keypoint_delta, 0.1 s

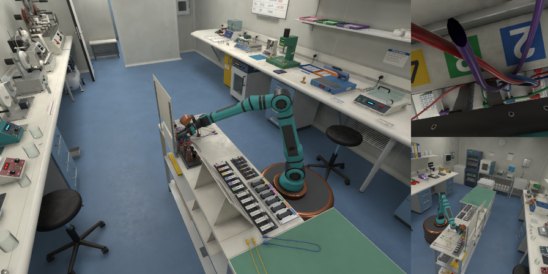R -202 914 1287, -87 31 -39, 41 0 -91, 20. Camera 981, 0 59 81, 100 1 0

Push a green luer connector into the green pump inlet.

R500500500498500504502500496
